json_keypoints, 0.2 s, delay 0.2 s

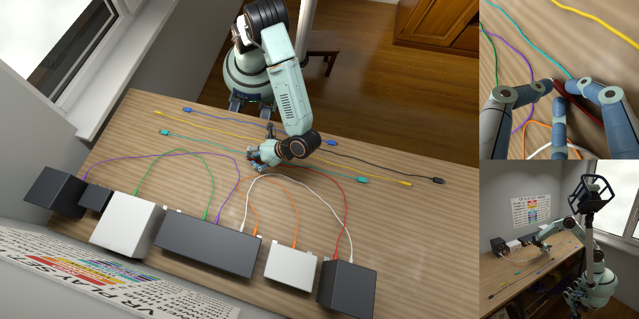R 427 154 804, 0 -63 -78, -1 78 -63, 18, tips 0 -17 146, 15 9 147, -14 8 147. Base. Camera 799 272 1649, -38 -18 -91, -31 95 -6
{"arm": {"points": [427.0, 229.4, 897.3, 427.5, 139.6, 815.5, 427.1, 168.9, 791.9], "thumb": [0.0, -17.1, 146.5], "index": [14.7, 8.5, 146.5], "middle": [-14.1, 8.3, 146.7]}, "base": [0.0, 0.0, 0.000]}

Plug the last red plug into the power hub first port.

{"arm": {"points": [417.5, 229.1, 896.4, 418.1, 139.4, 814.6, 417.6, 168.7, 791.1], "thumb": [0.0, -17.2, 146.3], "index": [14.8, 8.2, 145.9], "middle": [-14.3, 8.6, 146.8]}, "base": [0.0, 0.1, 0.000]}
